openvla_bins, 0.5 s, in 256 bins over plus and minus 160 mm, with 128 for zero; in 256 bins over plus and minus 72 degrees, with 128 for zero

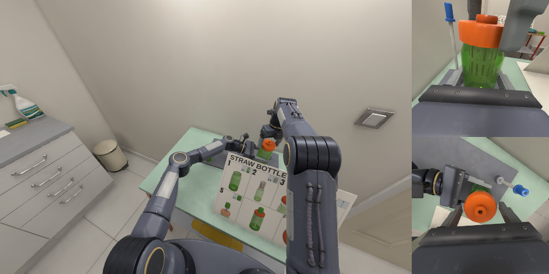R 325 41 715, 0 75 67, 99 -10 11, 86. L 333 106 772, 94 32 -10, -30 64 -71, 70. Base. Camera 686, 0 -75 -67

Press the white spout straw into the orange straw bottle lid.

138 95 105 140 126 129 148 128 128 128 128 128 128 140 128 128 128
